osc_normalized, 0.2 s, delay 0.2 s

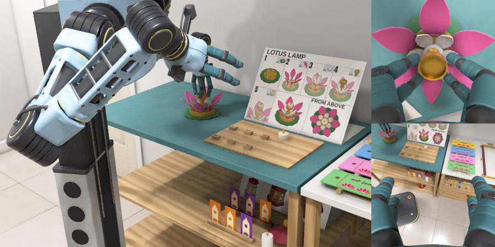R 343 -273 459, 25 78 -57, 96 -27 5, 112, tips 19 -66 131, 19 66 131, -19 66 131, -19 -66 131. L 127 632 90, 0 0 -100, -53 85 0, 37, tips 20 27 129, 19 -27 130, -19 -23 129, -19 26 130. Base. Camera 543 -1198 739, -24 89 -38, 97 24 -6

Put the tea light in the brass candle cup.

[0.000, 0.000, 0.000, 0.000, 0.000, 0.000, -1.00, 0.000, 0.000, 0.000, 0.000, 0.000, 0.000, 0.000, 0.000, 0.000, 0.000, 0.000, 0.000, 0.169, -0.110, 0.064, 0.067, -0.048, -0.006, 0.47, -0.013, -0.015, 0.006, 0.000, 0.037, 0.000, 0.000, 0.026, 0.007, 0.000, -0.038, 0.000, 0.000, 0.000, 0.000]
